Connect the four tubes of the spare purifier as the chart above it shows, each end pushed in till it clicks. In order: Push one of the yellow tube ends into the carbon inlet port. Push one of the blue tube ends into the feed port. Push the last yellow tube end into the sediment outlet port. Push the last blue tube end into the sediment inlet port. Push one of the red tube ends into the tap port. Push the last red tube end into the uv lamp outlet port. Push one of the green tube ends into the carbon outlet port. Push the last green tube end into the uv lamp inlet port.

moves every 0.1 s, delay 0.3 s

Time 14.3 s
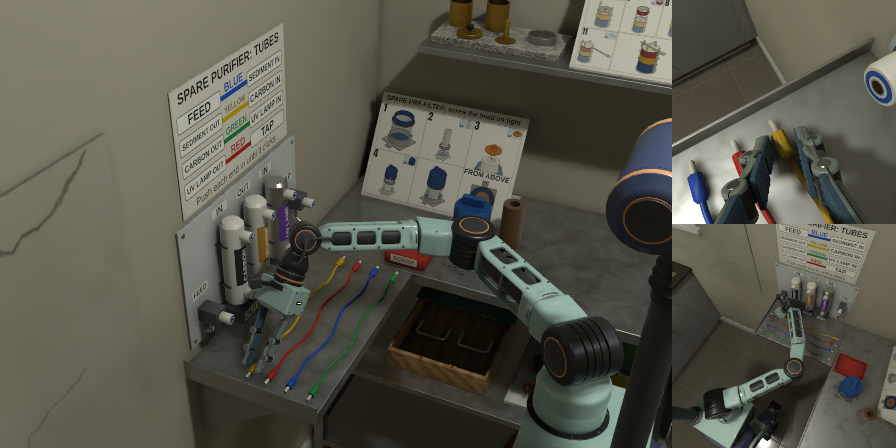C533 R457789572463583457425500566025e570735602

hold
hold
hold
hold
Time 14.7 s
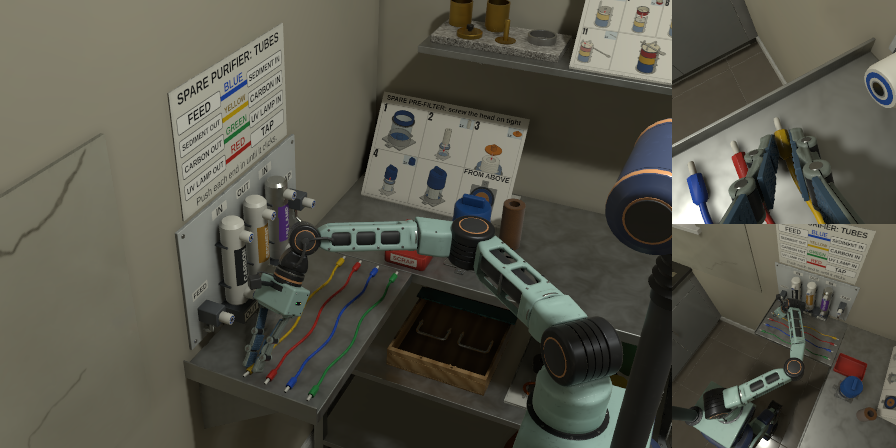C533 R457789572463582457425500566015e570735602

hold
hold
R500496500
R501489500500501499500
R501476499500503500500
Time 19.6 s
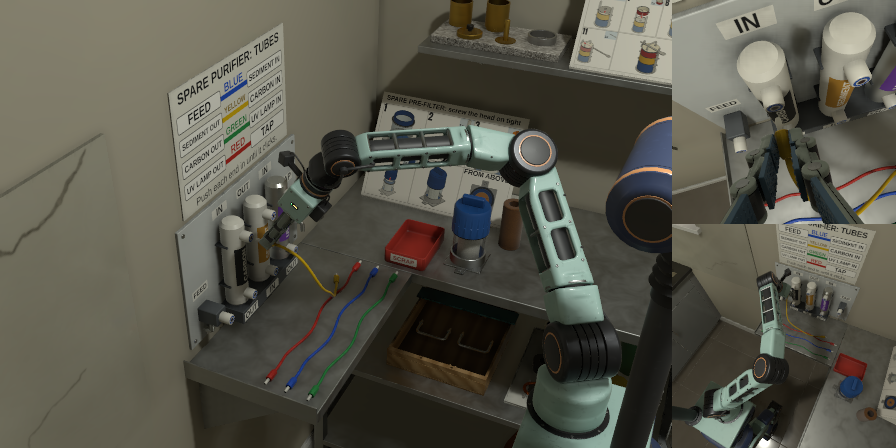C533 R466727597451583527548500588014e588676584

R492501504
R494500502
hold
hold
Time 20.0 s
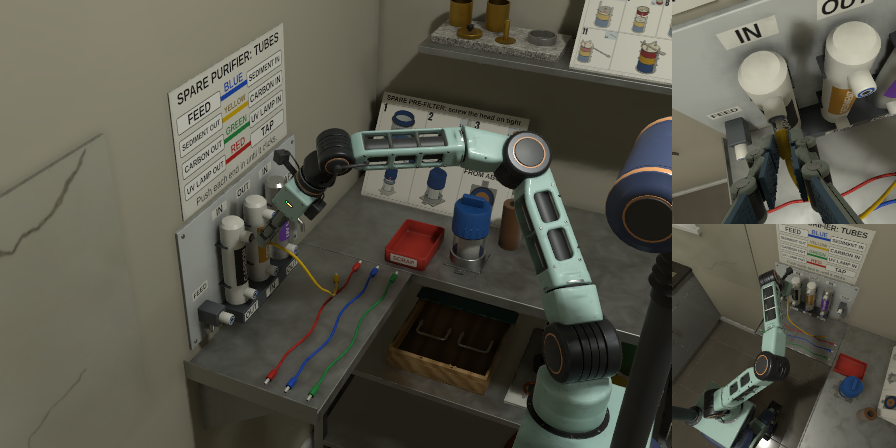C533 R463727598451583526548501588014e585677584

hold
R494500503
R490500505
R488500506
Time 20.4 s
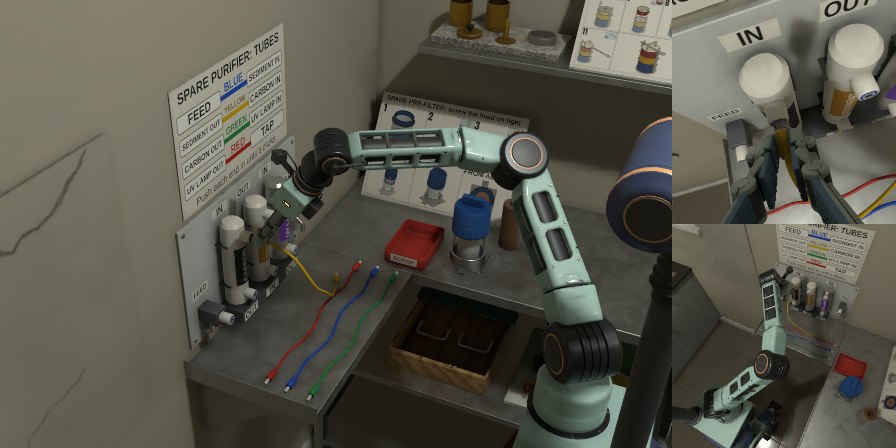C533 R463727598451583527548501588013e584677584

R487500507
hold
hold
R497500502
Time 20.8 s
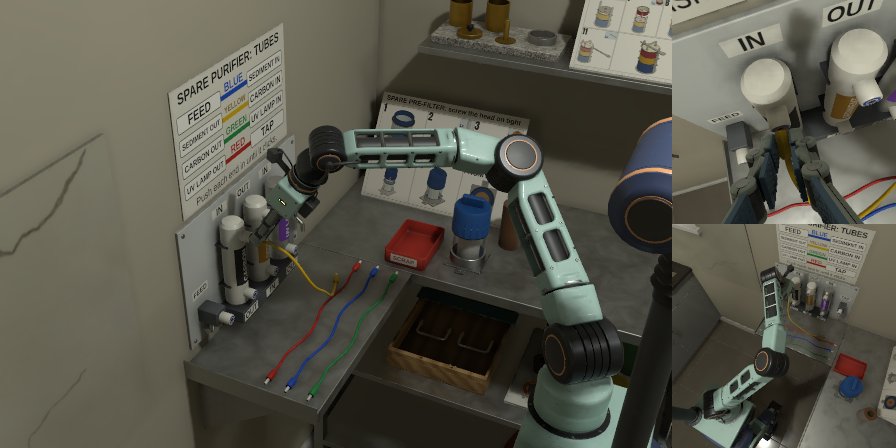C533 R460727599452584526548500588013e580679584

R502500500
R502500499
R502500499
hold
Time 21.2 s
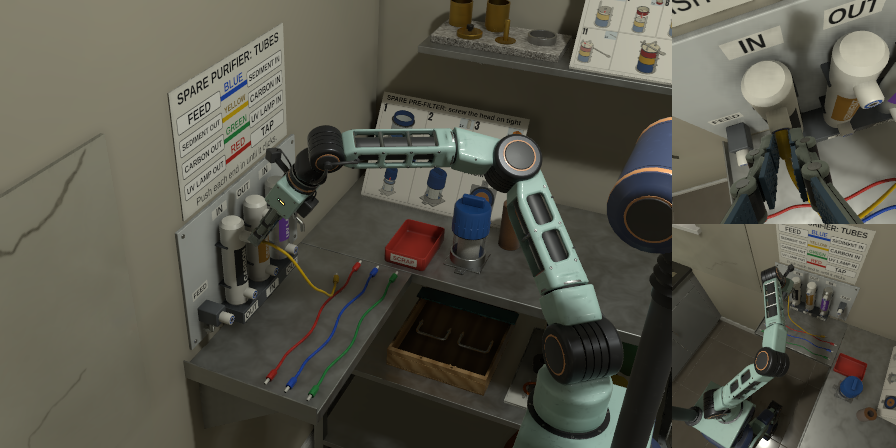C533 R461727599451583526548501588013e582678584

hold
R502499499500500499513
hold
hold
R501500500
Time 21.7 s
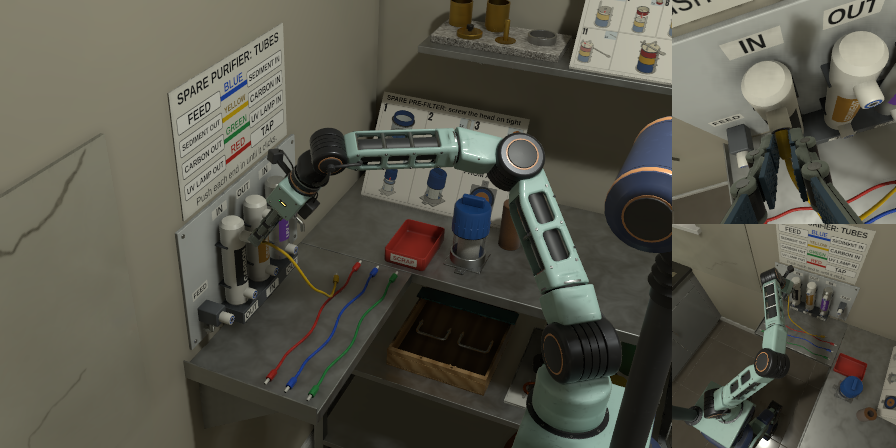C533 R461727599450583527548500588013e583678584

hold
hold
R502498499
R504494498
R509489496
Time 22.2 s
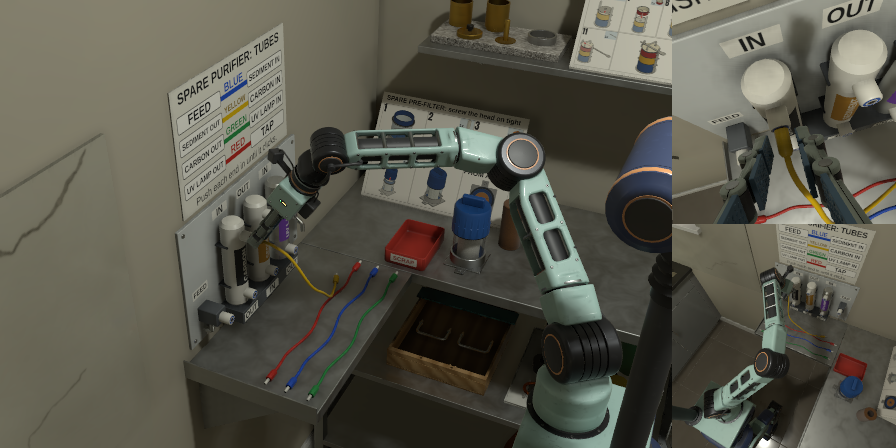C533 R461727599451583527548500588027e583677584

R514484493500498500500
R517482490500495500500
R517486489500491500500e521501507
R516491489500486500500e521507512
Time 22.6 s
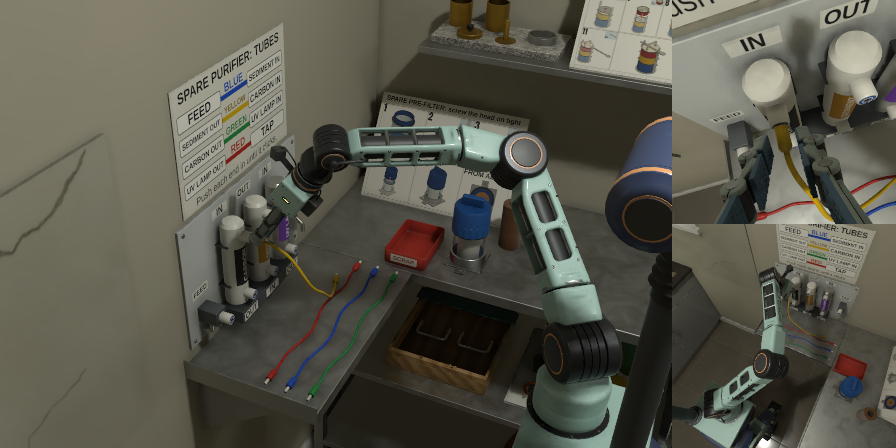C533 R464724598451583527548500588027e587675583

R515495489499483500500
R514497488499482500500
R514499487500481500500
R515503488500481499500
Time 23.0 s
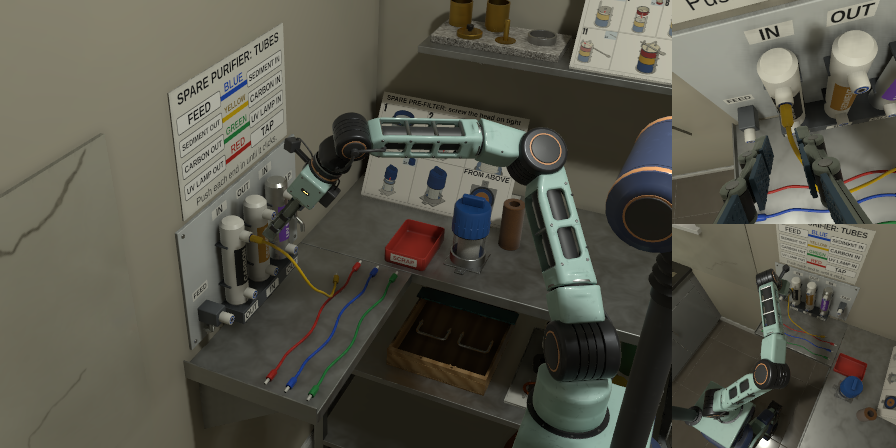C533 R471718593447582519533500594027e596677587

R516508487500481499500
R517513487499481500500
R518517486499481500500
R518520487500481500500
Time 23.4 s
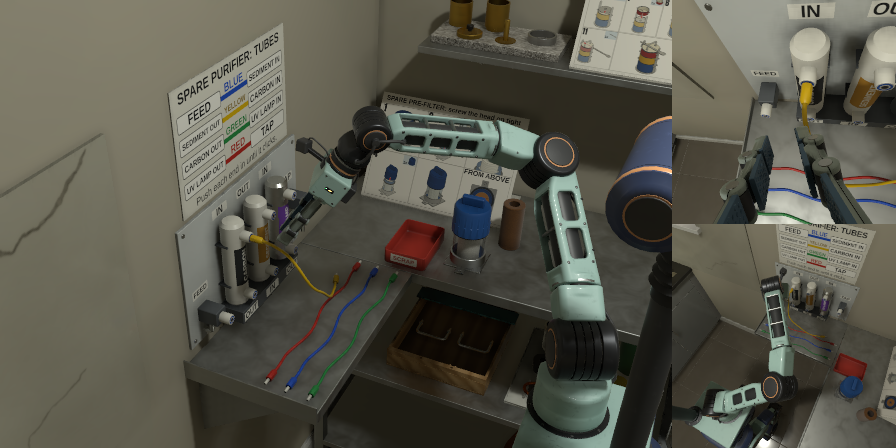C533 R478719587444583503505500600027e602684593

R517521487500481499500
R515525488500482499500
R510531490500483499500
R505538492500483500500
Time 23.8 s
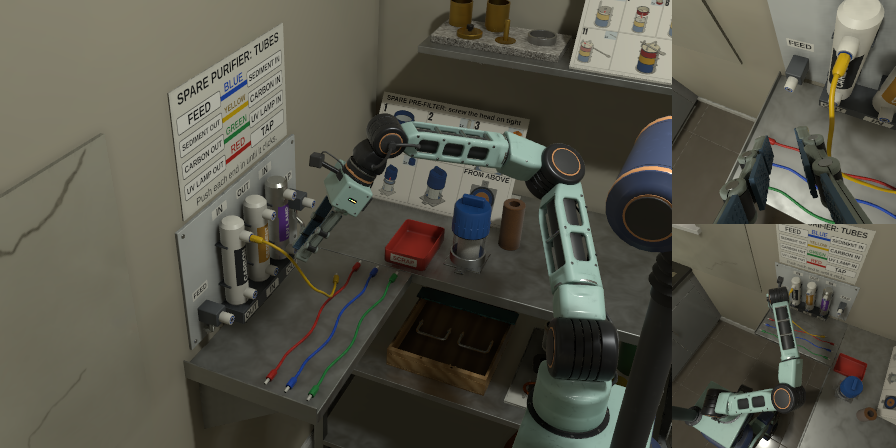C533 R485726581445583487477500597027e608695599

R499544493500483500500
R496548495500484499500e486536511
R495550495500484499500e484539510
R495548495500485500500e485534507
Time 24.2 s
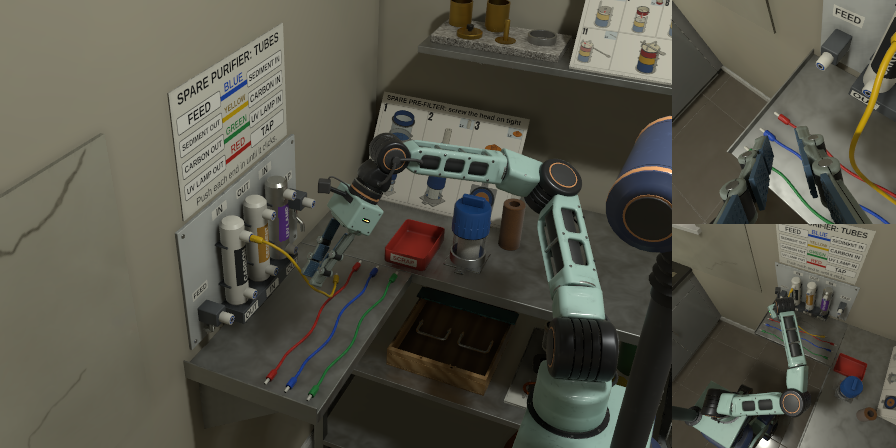C533 R489741577450583474452500588027e607708605

R496545495500486500500e486528504
R497538496500488500500e489525503
R497526498500492500500e492519502
R499514499501496500500
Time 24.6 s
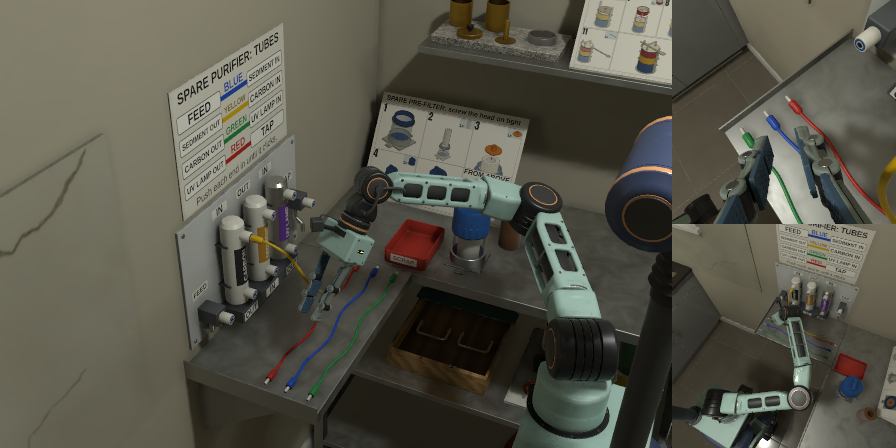C533 R487762575459583463433500574027e601723608

hold
hold
R500499500500500500500
hold
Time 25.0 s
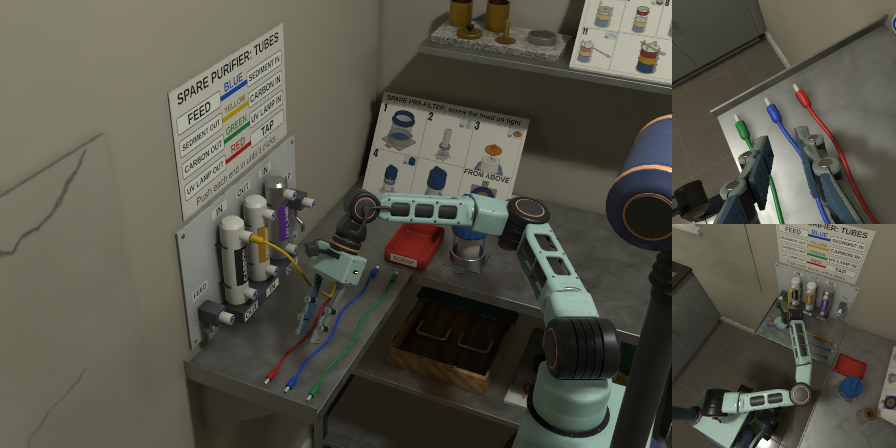C533 R486772574463583458425500566027e598728609

hold
R497504496
R494510491
R490519484
R488524479500501500500
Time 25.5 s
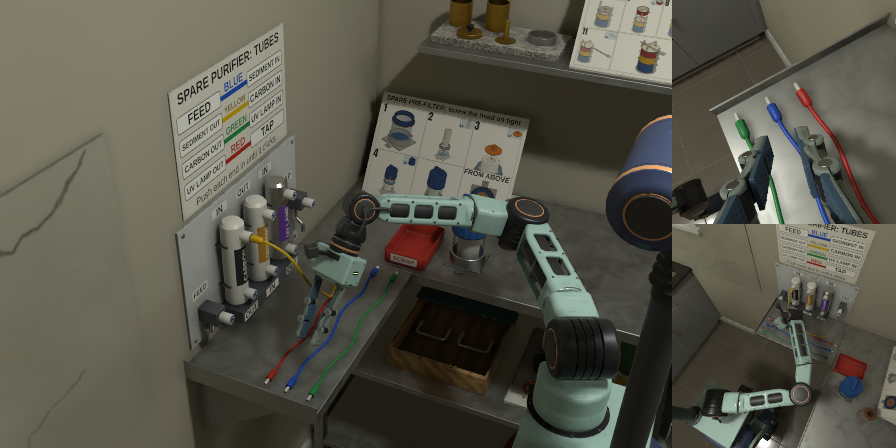C533 R486772574463583458425500566027e598728609

R486526477
R488524480
R491520485
R494515491
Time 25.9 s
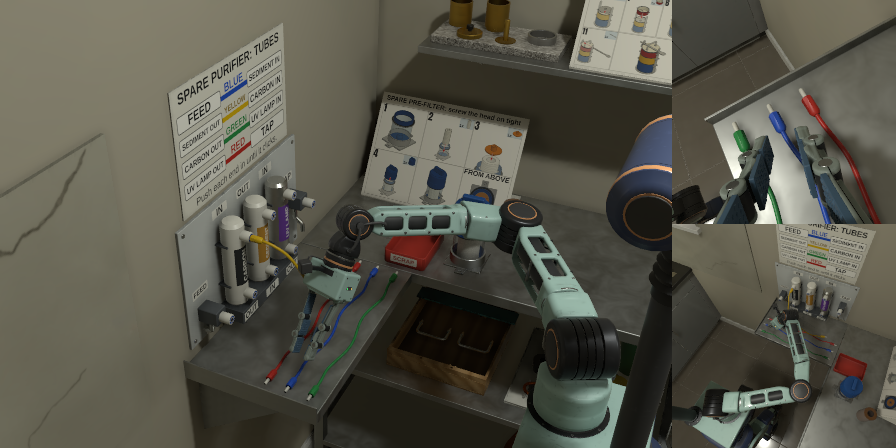C533 R481780566463583459426500567027e593731608

R496510495
R498506498
hold
R500502500500500500490
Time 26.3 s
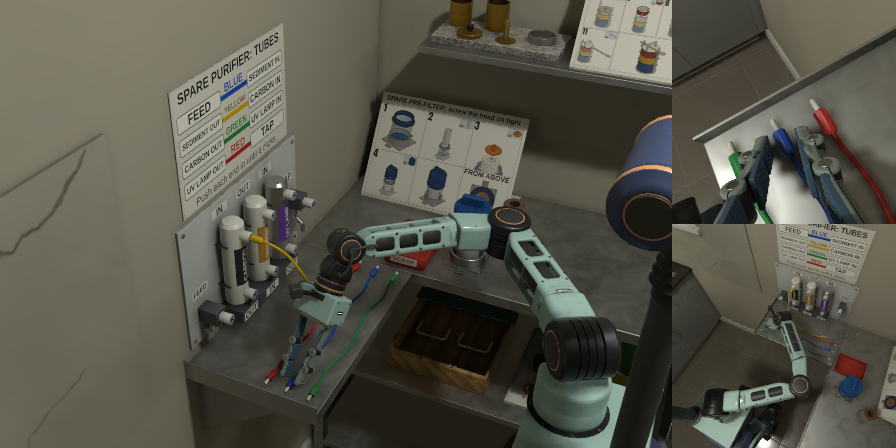C533 R478788561463583459426500567027e589734608

R500502500500500499473
hold
hold
hold
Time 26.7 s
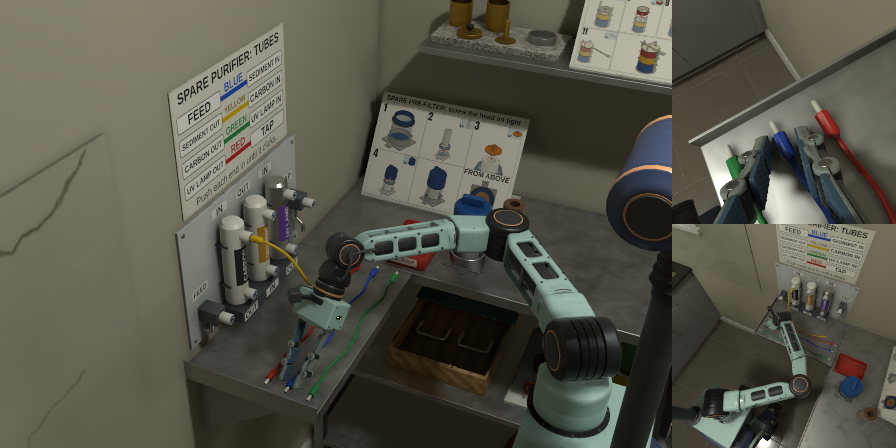C533 R478789560463583458426500567023e589734608

hold
hold
hold
R500498500500503500500
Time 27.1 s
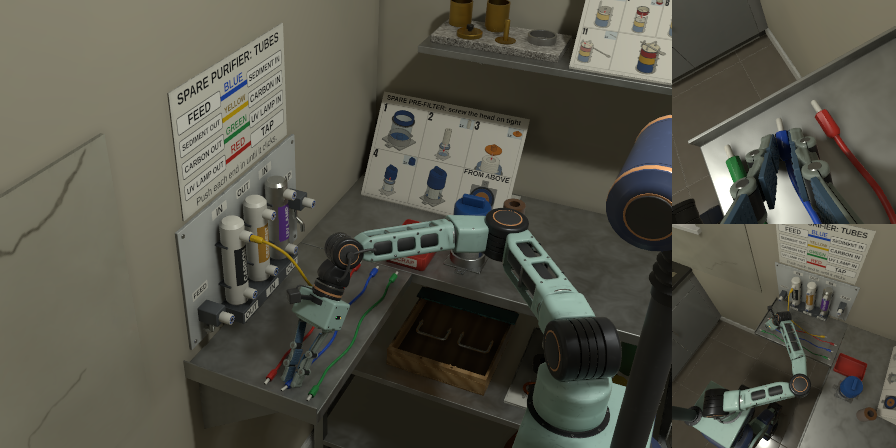C533 R477789560463583459426500567013e589734608

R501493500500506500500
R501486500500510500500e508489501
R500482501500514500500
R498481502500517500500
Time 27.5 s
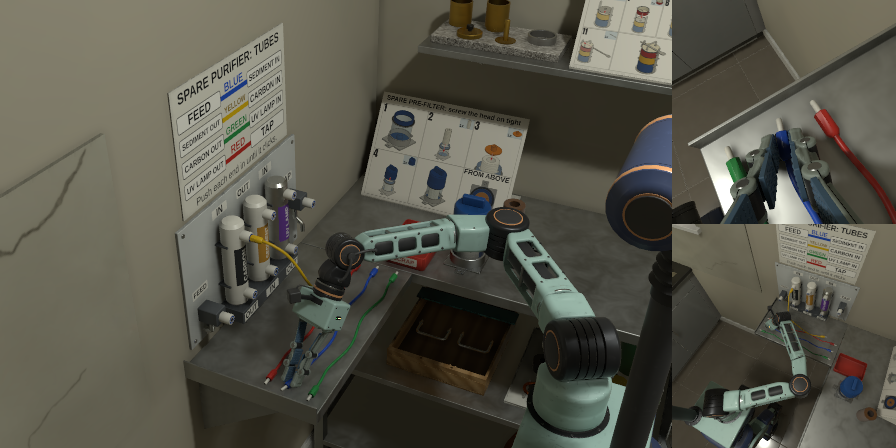C533 R478788560461583460429500570013e590732608

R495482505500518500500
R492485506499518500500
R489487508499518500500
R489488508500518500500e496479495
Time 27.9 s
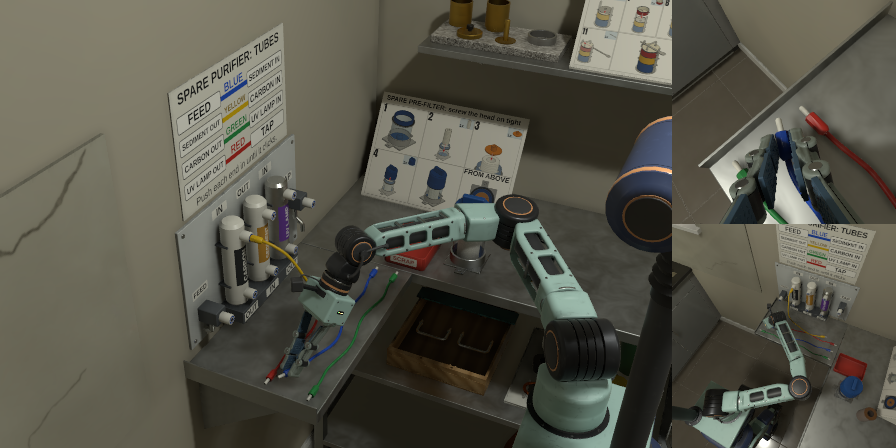C533 R477780561453583471448500585015e593723607

R489488508501518500500e494478494
R489488509500518500500
R490488509500518500500
R489488509500519500500
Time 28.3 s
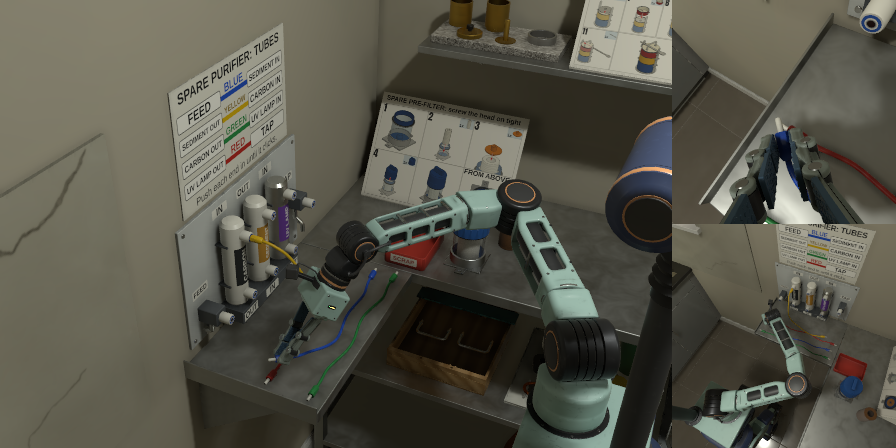C533 R472775565447583485473500596014e592714605

R489487508500519500500
R490488508500518500500
R490489509501518500500e485483489
R488491509501518500500
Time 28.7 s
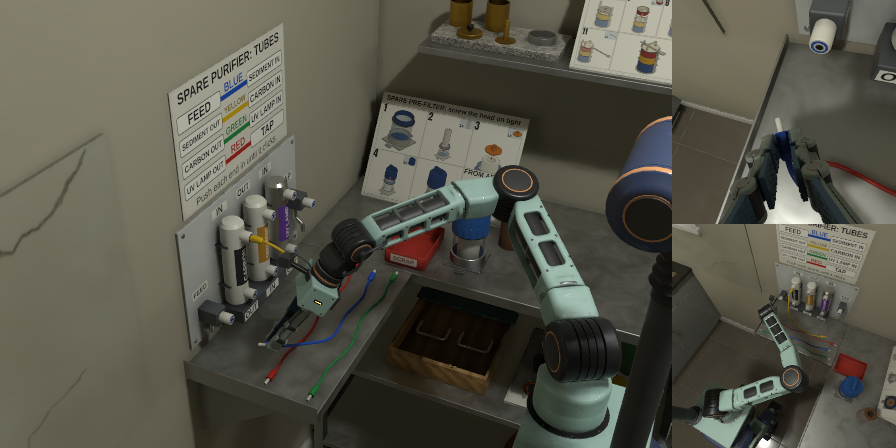C533 R467770569445583499500501600014e587703601

R486492508500519500500
R484495507500518500500
R484498507500516500500
R488499506500512500500
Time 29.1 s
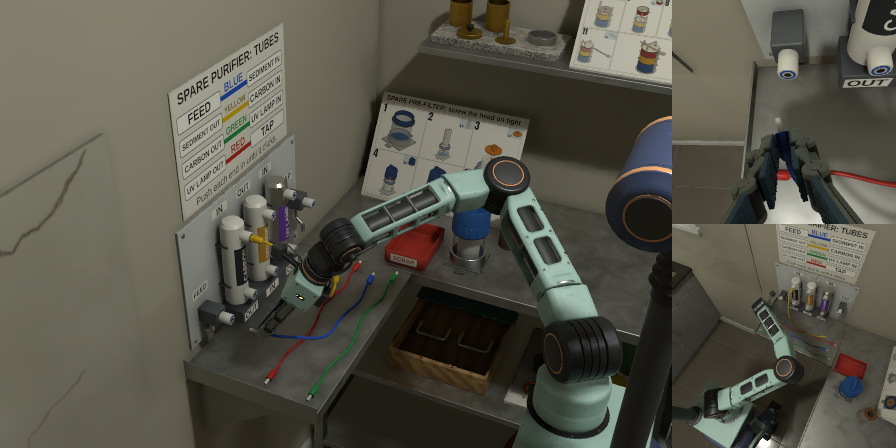C533 R462765573447583515528501596014e580696596

R493500504500507500500
R497500501501503500500
R498500500
hold
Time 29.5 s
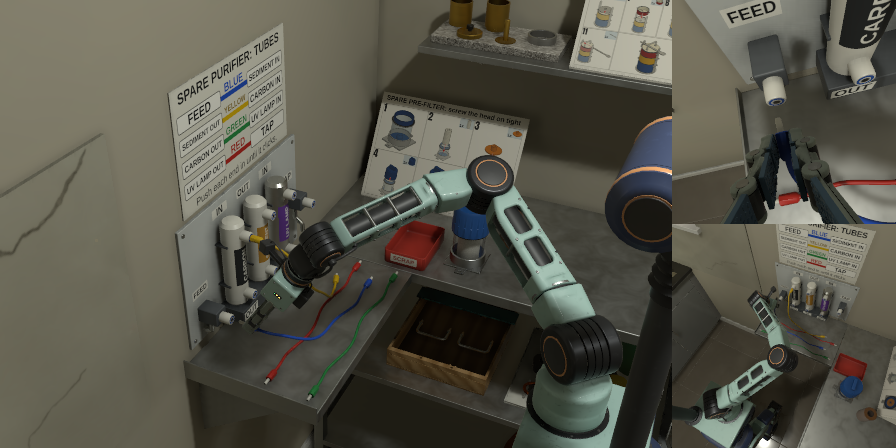C533 R457765575451583524545500589014e572694591

hold
hold
hold
R498500502496501494500
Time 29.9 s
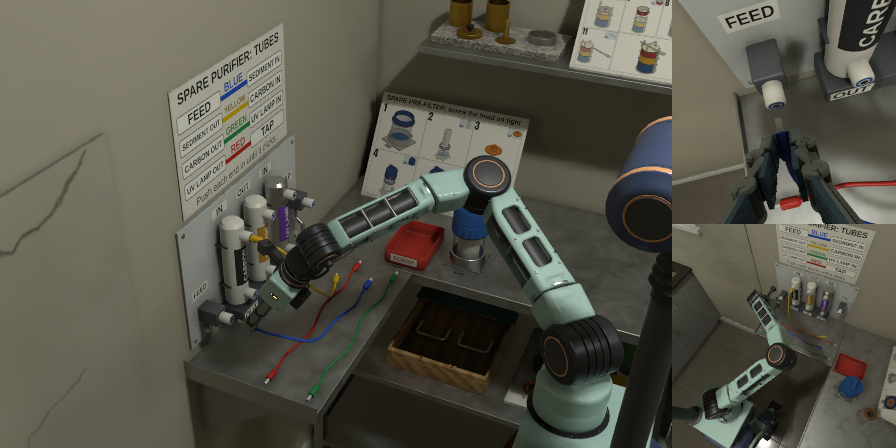C533 R456765575451583525545500589014e571694591

R496500504493501488500
R494501503494500489500
R494500502497499494500
R495499503500500498500
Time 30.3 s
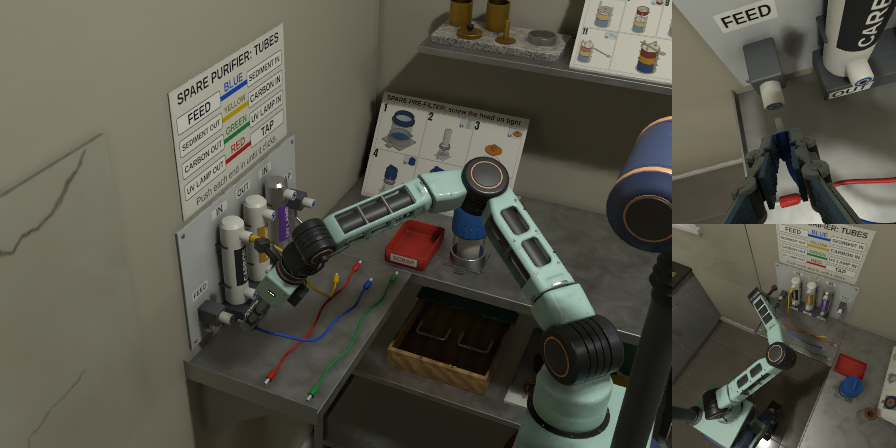C533 R455764576459589521546501589014e567695590

R494500503
R492500504
R492500504
R495500503
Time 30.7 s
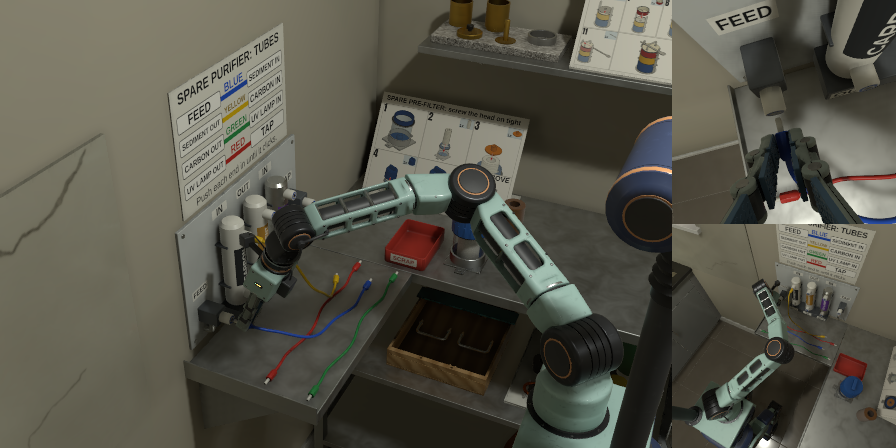C533 R453765577464591519546500589014e563697588

hold
hold
hold
R494501504500500500500
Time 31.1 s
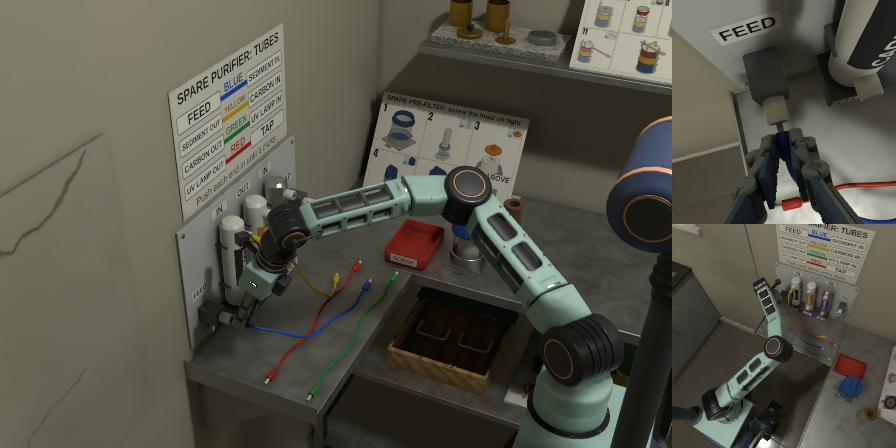C533 R451764578464591519546500589014e561698587

R490500506e492508499
R488501506
R487501507
R489501506
R491501505
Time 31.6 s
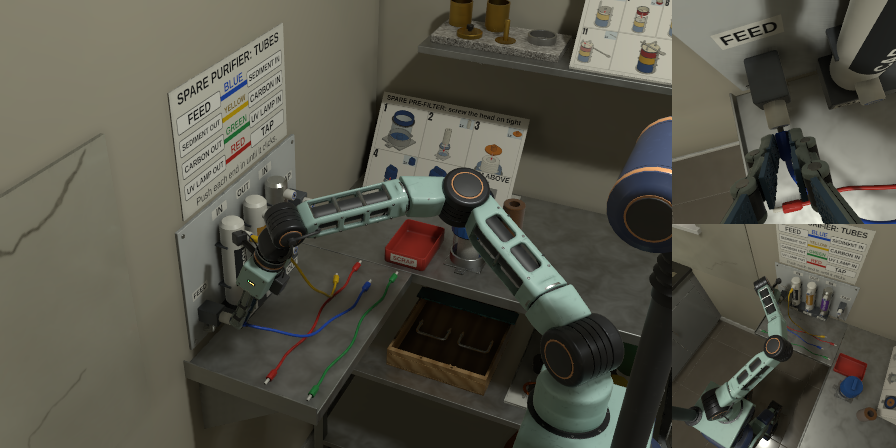C533 R450764578465592518546500589014e559700587

R496501503
R501501500
R502501500
hold
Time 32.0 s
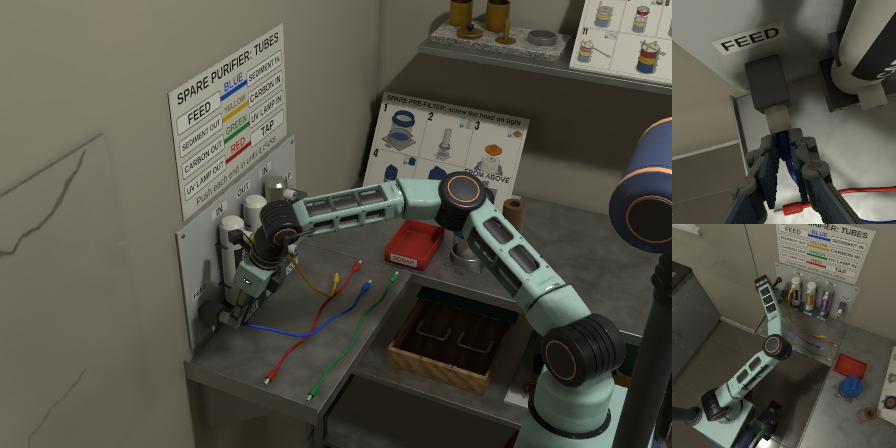C533 R449764579465592518545500589013e558700587

hold
hold
R500501500500500500510
R500501500499500500507
hold
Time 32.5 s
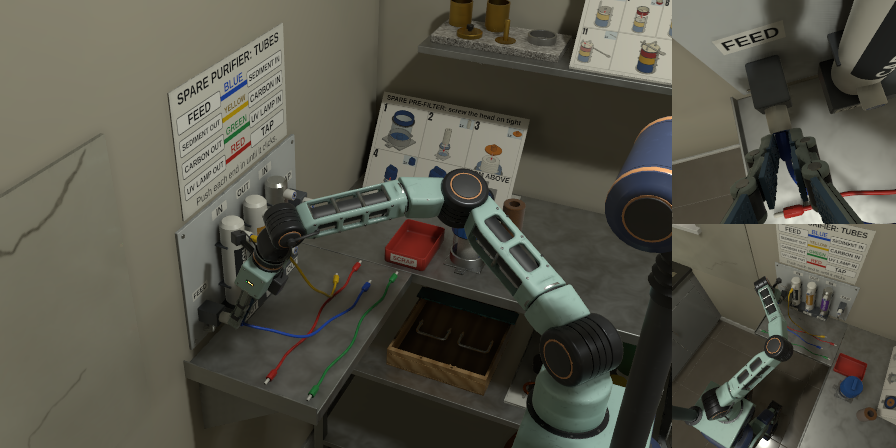C533 R449764579463591519545500589014e560699587

hold
R500499499
R502499499
R503500498
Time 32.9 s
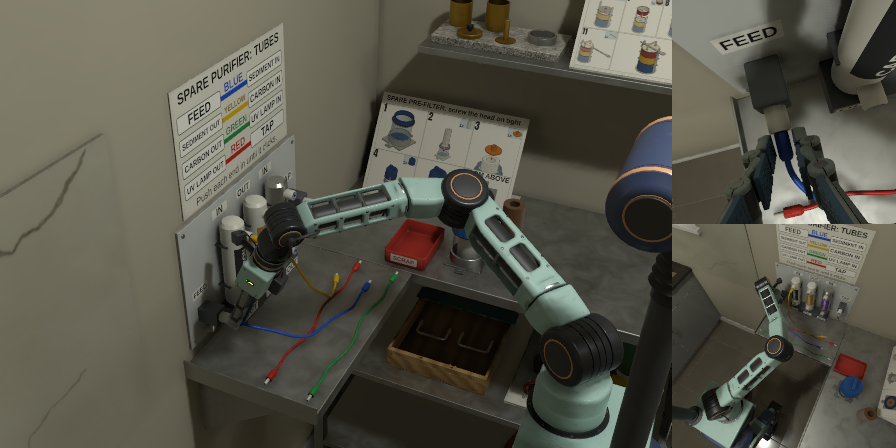C533 R449765579463591518545501589021e560700588

hold
hold
hold
R500500500500500500479
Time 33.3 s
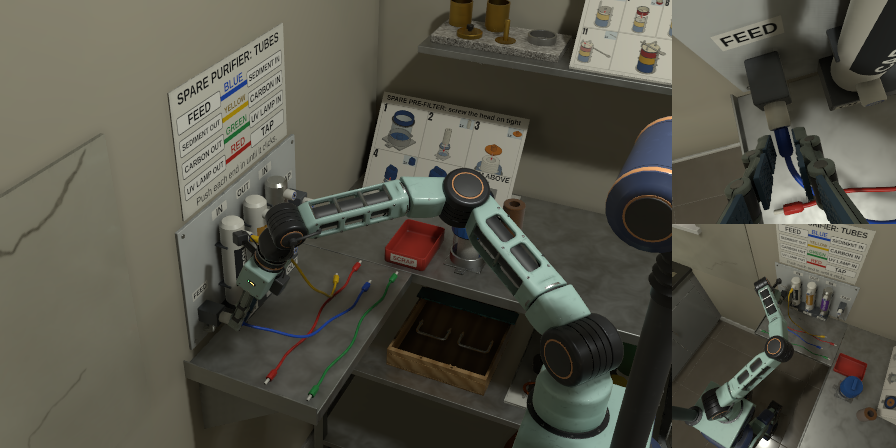C533 R450765578463591518545501589021e561699588

hold
hold
hold
hold
hold
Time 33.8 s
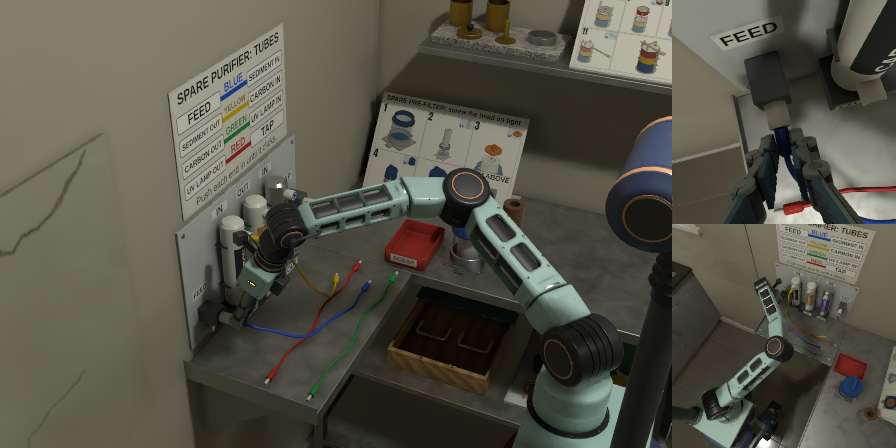C533 R450765578463591518545501589014e561699588

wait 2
R499500501
R497499502
R493500504
R490500506501500500500
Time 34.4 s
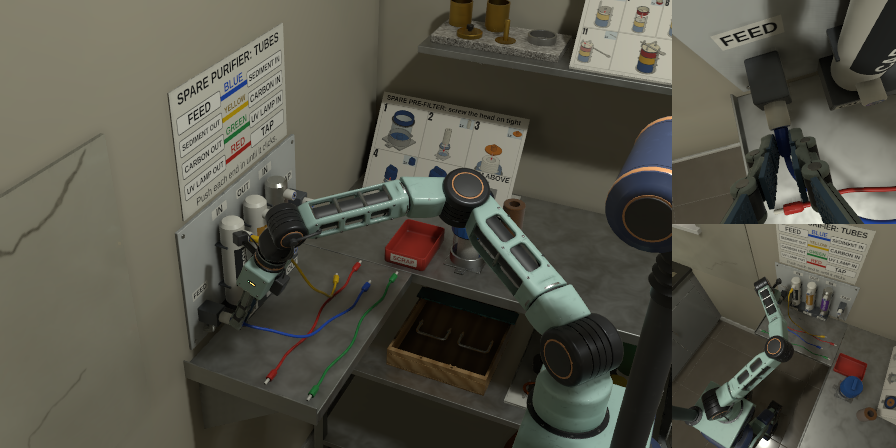C533 R450765578463591518545501589014e561699588

R490500506
R491500505
R496500503
R501500500
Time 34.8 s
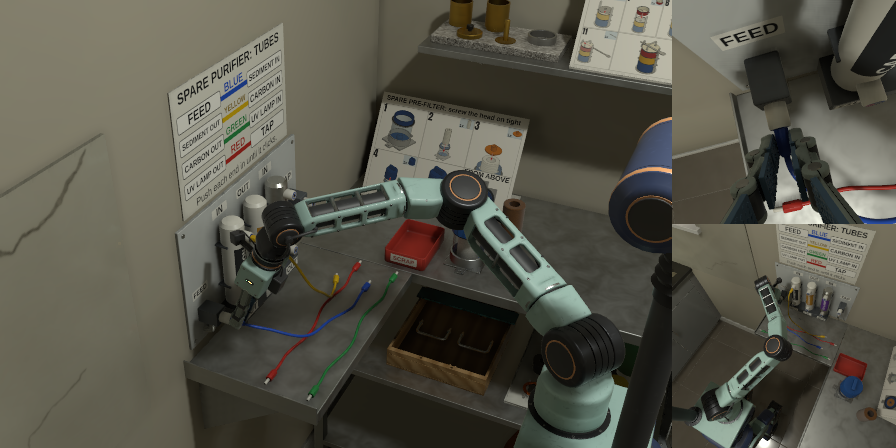C533 R450764578466593517545500589014e558700587

R501500500
hold
hold
R504500498
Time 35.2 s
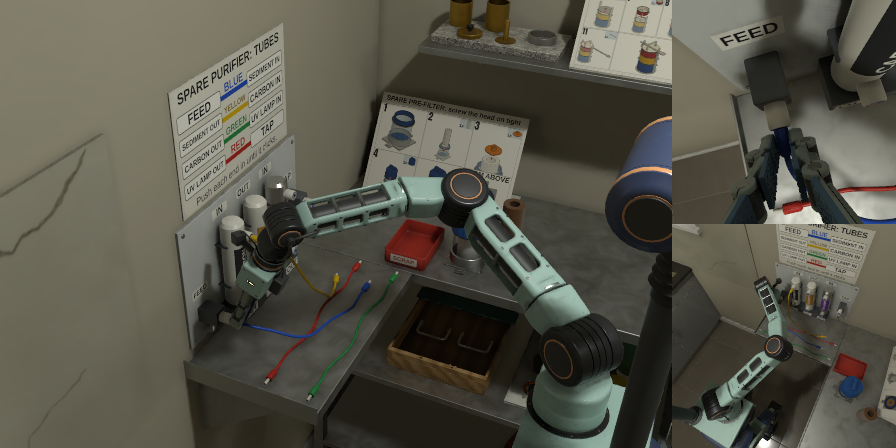C533 R450765578464591518545500589014e560699588

R507501496
R507501496
hold
R502501499
R499501500
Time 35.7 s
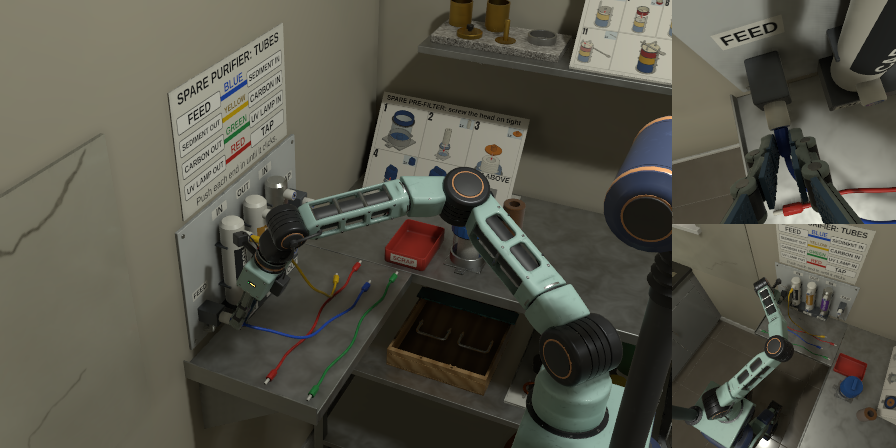C533 R450765578462591519545500589014e562698588

R495501502
R492501504
R489502505
R488502506
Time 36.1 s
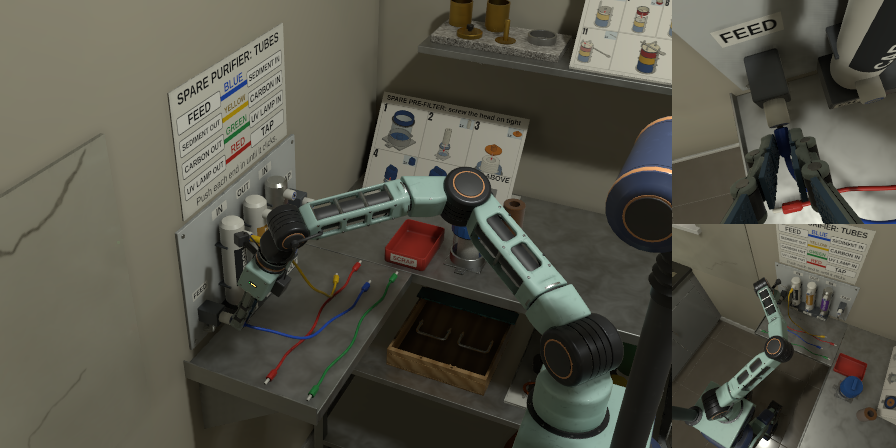C533 R450765578464591518545500589014e560699587

R488502506
R489502505
R493502503
R497502501
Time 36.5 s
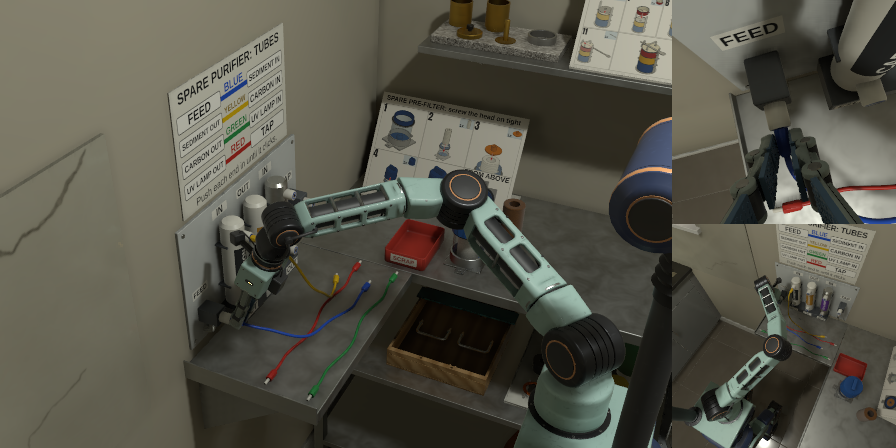C533 R450764578466593517545500589014e558700586

R499502500
R500502500
R500501499
hold
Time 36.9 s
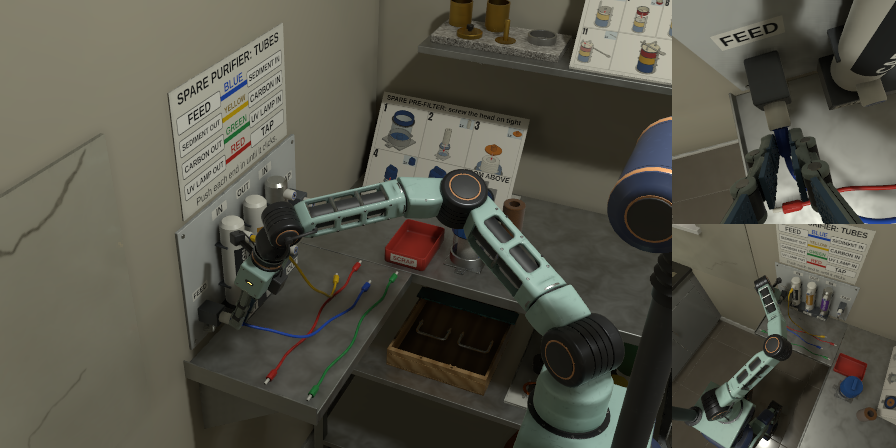C533 R450765578465592518545500589014e560699587

hold
R504501498e503502503
R507501497
hold
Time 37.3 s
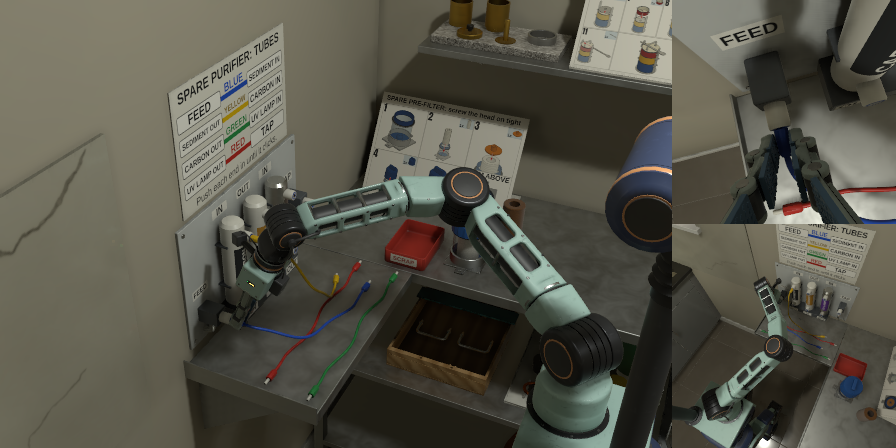C533 R450765578464591518545500589014e560698587

R506500497
R503500498
R499500500
R496500502
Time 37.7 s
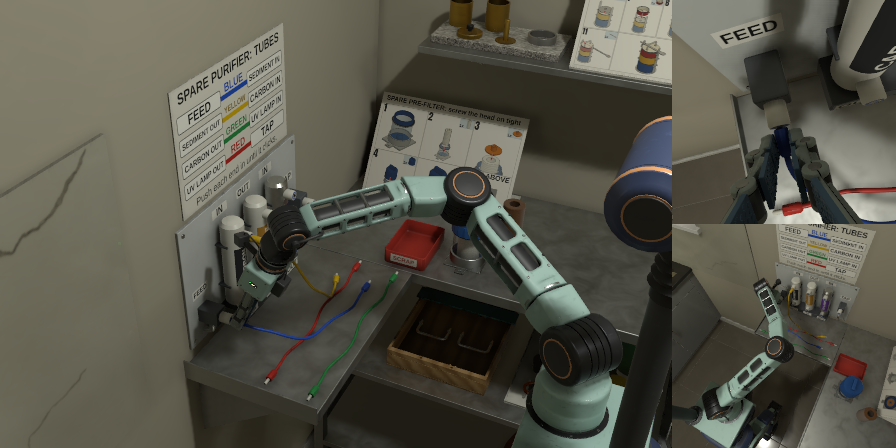C533 R450765578462591519545500589014e561699588

R493501504
R489501505
R488501506
R488502506
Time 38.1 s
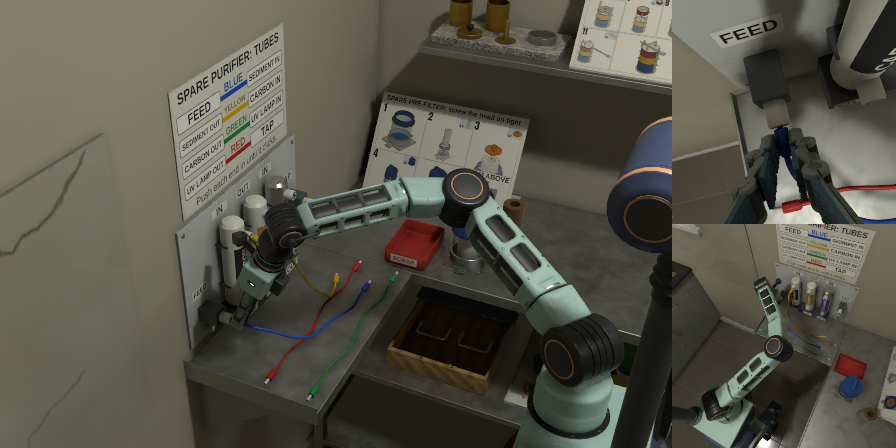C533 R450765578465592518545500589014e559699587

R489502506
R493502504
R497502501
R499502500
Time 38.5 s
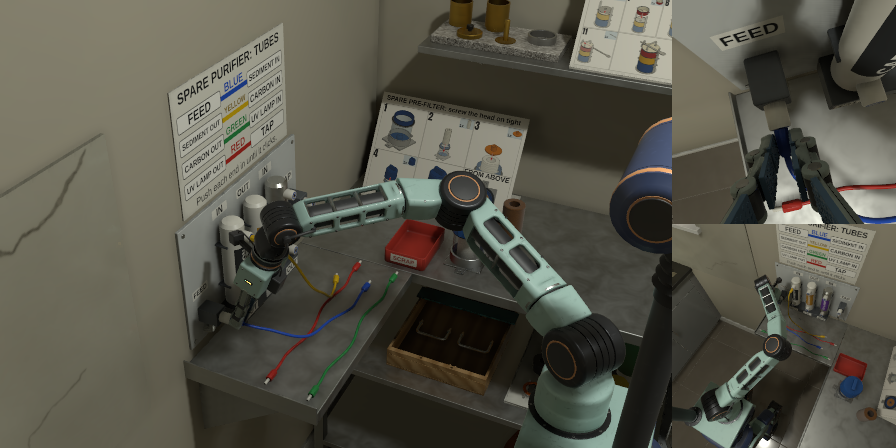C533 R450764578466593517545500589014e558700586

R501501500
hold
hold
R500501500500501500513
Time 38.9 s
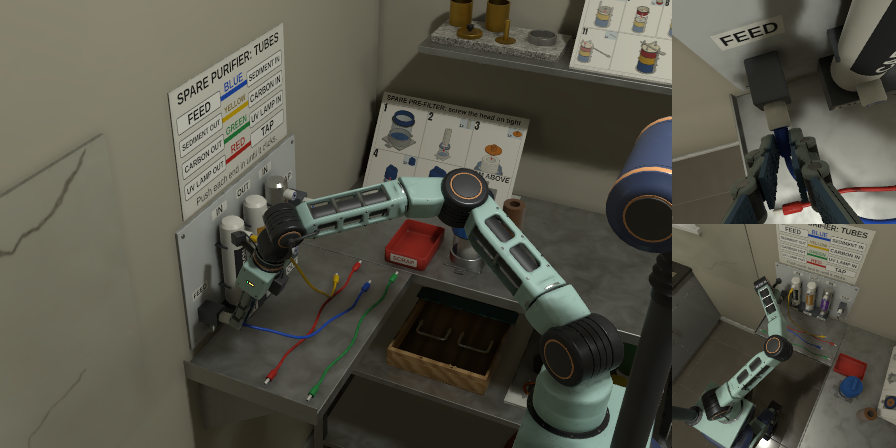C533 R450765578464591518545500589014e560699587

hold
R500501500500500500500
hold
R501499500
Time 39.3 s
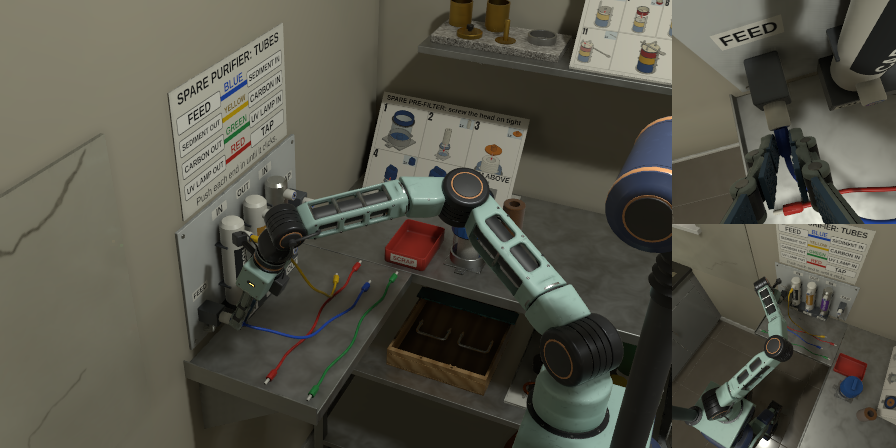C533 R450765578464591518546500589022e560699587

R503495499
R506491497
R513485496500501500500
R520481497500502500500e518487503
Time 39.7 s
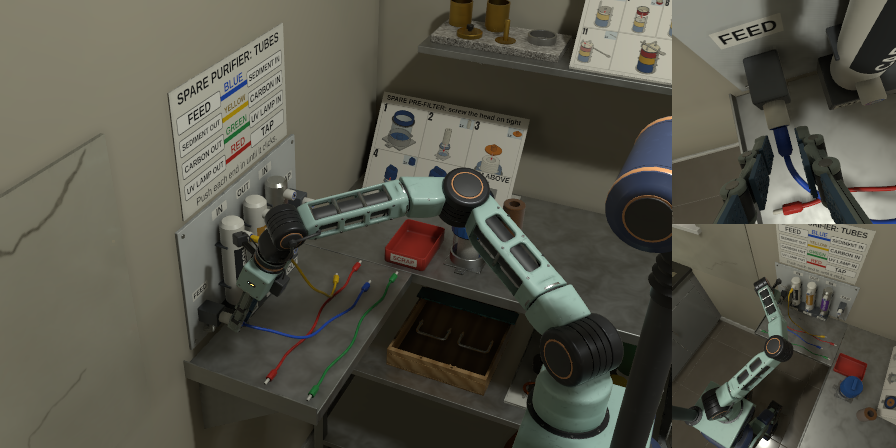C533 R450764578464591518546500589027e561698587

R531481500500505501500e527484506
R540485503501508501500e535480506
R548488506501511501500e541478504
R552491508501512501500e544479502
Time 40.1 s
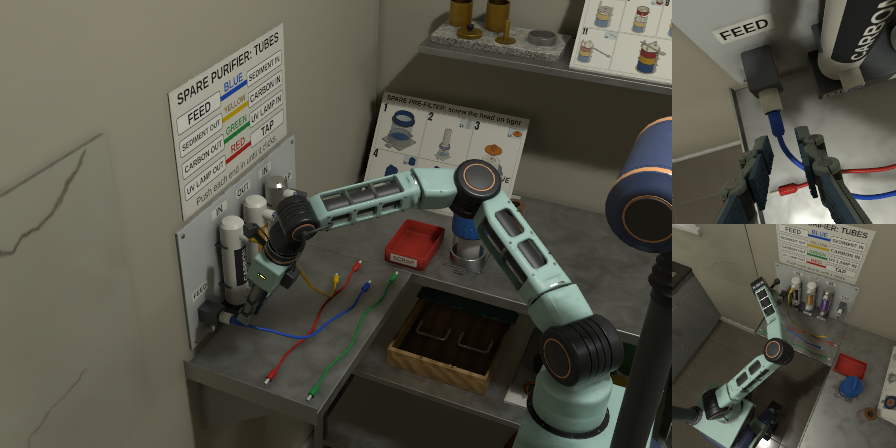C533 R459757577463591520549501587027e569693589

R553492510501513501500e545480500
R551494511501514501500e543481497
R548499514502515501500e539484496
R544504518502516501500
